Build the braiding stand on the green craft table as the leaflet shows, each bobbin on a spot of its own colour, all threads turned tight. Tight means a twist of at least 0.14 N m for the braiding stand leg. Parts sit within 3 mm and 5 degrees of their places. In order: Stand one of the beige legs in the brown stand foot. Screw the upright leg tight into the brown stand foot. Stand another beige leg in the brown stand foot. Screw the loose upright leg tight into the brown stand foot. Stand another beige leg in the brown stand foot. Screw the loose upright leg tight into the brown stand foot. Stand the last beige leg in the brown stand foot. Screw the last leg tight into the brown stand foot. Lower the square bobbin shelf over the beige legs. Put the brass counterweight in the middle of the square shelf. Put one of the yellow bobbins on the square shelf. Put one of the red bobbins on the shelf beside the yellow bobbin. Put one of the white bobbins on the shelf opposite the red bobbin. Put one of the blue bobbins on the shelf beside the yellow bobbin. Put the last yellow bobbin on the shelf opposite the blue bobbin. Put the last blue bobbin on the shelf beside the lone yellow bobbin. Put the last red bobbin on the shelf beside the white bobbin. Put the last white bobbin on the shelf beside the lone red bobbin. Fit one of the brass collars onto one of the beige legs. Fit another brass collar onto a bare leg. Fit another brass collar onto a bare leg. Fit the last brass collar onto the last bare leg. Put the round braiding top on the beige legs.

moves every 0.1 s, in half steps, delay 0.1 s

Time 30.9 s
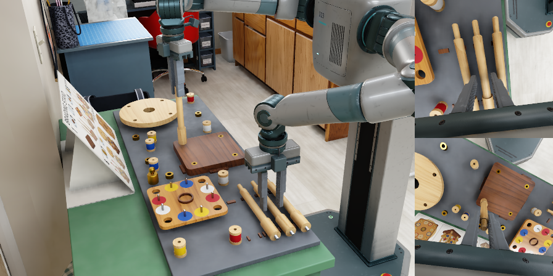C528 R471634569500600500549500413019e482575653 L533680483500600499595500531034e601582442

R504498502500654500500
R504498502500654500500 L501500502
R504498502500654500500e503482498
R504498502500654500500
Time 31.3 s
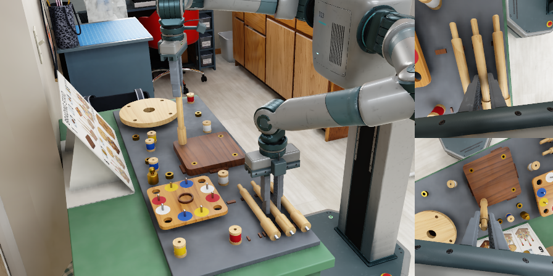C528 R471634569500600500479500402019e483574653 L533682483500600499595500531019e600583442

R504498502500654500500
R503498500500654500500
R503498500500654500500
R503500500500654500500
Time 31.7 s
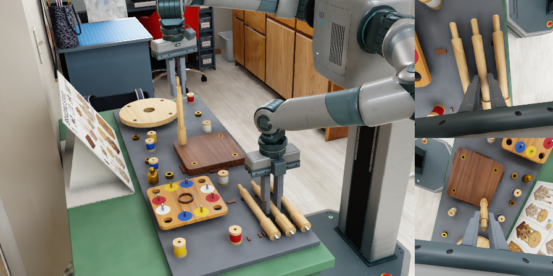C528 R471634569500600500409500459019e483571653 L533682483500600499595500532019e600583442

R503500500500654500500
R503500500500654500500
R503500500500654500500e505480496
R503498500500654500500
